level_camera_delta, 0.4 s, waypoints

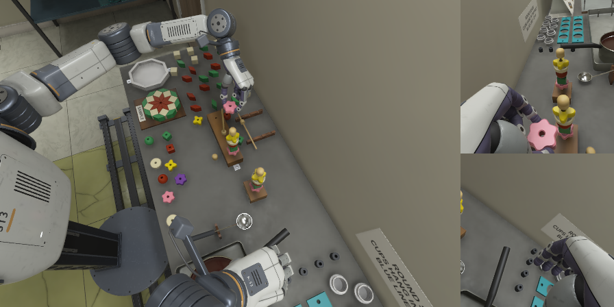R 39 495 2, 0 100 0, 93 0 37, 70, tips 15 5 124, 21 89 126, 4 90 126, -12 90 121, -28 92 108. L -3 559 450, -26 90 -34, -79 0 61, 20, tips 15 -22 124, 15 -69 125, 6 -44 66, -10 -42 59, -21 -41 54. Camera 773, -1 89 45, 100 1 0

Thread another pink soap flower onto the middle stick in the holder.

R499499500500500500501t500500501i500500500m500500500r500500500l500500500 L508503504501500500486t501496499i501505499m500499498r500499498l500500499
